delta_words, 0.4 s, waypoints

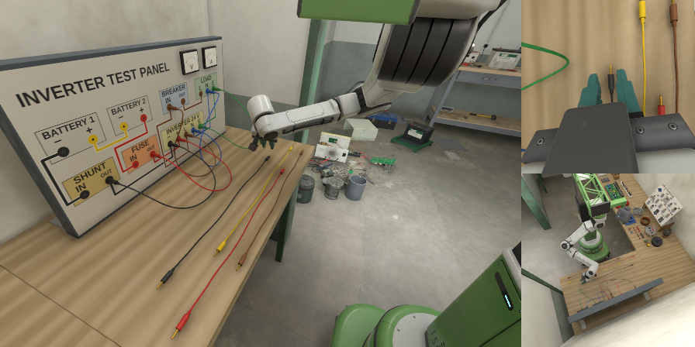R 52 443 839, 17 82 55, 95 1 -31, 24. Base. Camera 518, 3 57 82, 100 -5 0

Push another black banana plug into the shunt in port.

R left 2 down 22 near 1 cw 6 B500500500
